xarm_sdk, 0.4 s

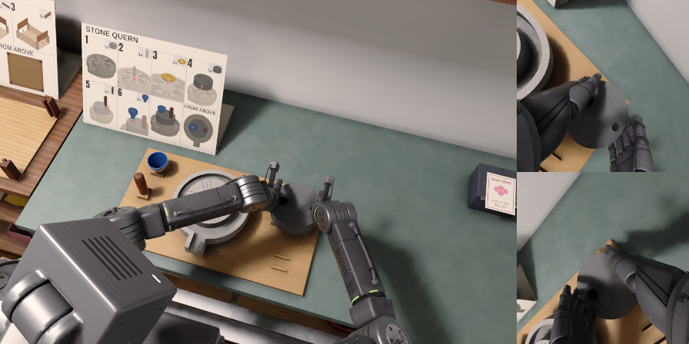R 592 -167 104, 25 86 -45, 43 -52 -74, 29, tips 47 87 63, 23 124 77, 3 133 80, -16 127 74, -34 106 67. L 594 -167 103, 25 -86 -45, -43 -52 74, 28, tips 46 -87 63, 22 -122 79, 3 -134 79, -15 -127 73, -35 -107 66. Base. Camera -14 -215 1219, 50 13 -85, 28 -96 2
right.set_servo_cartesian([591.7, -166.9, 103.9, -121.5, -29.8, 0.9])
right.set_gripper_position(304)
right.move_thumb(46.7, 87.1, 62.5)
right.move_index(22.8, 123.9, 77.2)
right.move_middle(3.3, 133.1, 79.8)
right.move_ring(-15.5, 127.2, 74.0)
right.move_little(-34.5, 106.3, 67.1)
left.set_servo_cartesian([594.1, -167.0, 103.0, 121.5, -29.9, -0.8])
left.set_gripper_position(300)
left.move_thumb(46.5, -87.0, 62.6)
left.move_index(22.4, -122.2, 79.1)
left.move_middle(3.3, -133.8, 78.9)
left.move_ring(-15.5, -127.3, 73.1)
left.move_little(-34.8, -107.4, 65.7)
base.move(0.0, 0.0, 0.0)

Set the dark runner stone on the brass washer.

right.set_servo_cartesian([591.9, -151.4, 115.9, -118.4, -29.8, -0.1])
right.set_gripper_position(125)
right.move_thumb(46.7, 87.0, 62.6)
right.move_index(21.7, 115.9, 85.5)
right.move_middle(3.5, 122.8, 92.7)
right.move_ring(-14.7, 111.1, 91.4)
right.move_little(-32.6, 97.8, 76.7)
left.set_servo_cartesian([592.2, -179.6, 116.0, 118.4, -30.2, -0.2])
left.set_gripper_position(136)
left.move_thumb(46.6, -86.9, 62.6)
left.move_index(22.5, -118.6, 82.9)
left.move_middle(4.1, -125.8, 89.0)
left.move_ring(-14.6, -115.0, 87.5)
left.move_little(-31.9, -100.1, 75.1)
base.move(0.0, 0.1, 0.0)
